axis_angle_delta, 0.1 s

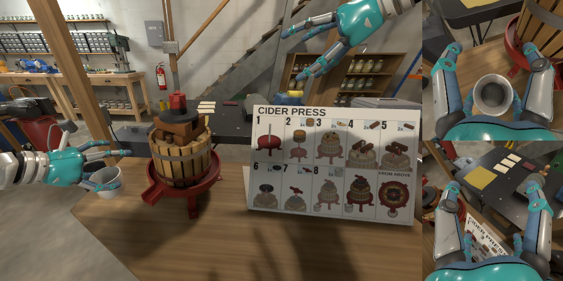R 486 -366 1106, 77 28 -57, -13 -80 -58, 126, tips 0 -72 123, 73 0 123, 0 73 123, -73 0 123. L 531 148 847, 57 -60 -56, -23 -78 59, 111, tips 0 69 123, 69 0 123, 0 -56 125, -57 0 125. Base. Head -17 30. Camera 163 -26 1098, 83 -25 -50, -29 -96 0

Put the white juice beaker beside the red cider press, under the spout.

right position: 0.0 0.0 0.0; thumb: 0.0 0.0 -0.1; index: 0.0 0.0 0.0; middle: 0.0 0.0 0.0; ring: 0.0 0.0 0.0
left position: -4.7 -2.0 -0.3; rotation: -0.05 0.13 0.99 0.3; gripper: 9.6; thumb: 0.0 0.1 0.0; index: 0.0 0.0 0.0; middle: 0.0 0.7 0.0; ring: 0.6 0.0 0.1
base: 0.0 0.0 0.0
head: 0.1 0.0
